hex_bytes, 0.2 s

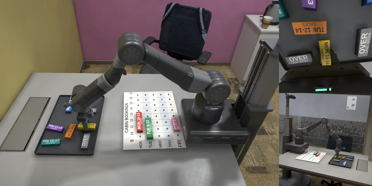R -278 904 799, 0 100 0, 6 0 100, 31. Base. Camera 932, 1 64 77, 100 -1 0

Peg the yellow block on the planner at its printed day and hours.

7DB8146A67FC7FF7D0CE9800800800
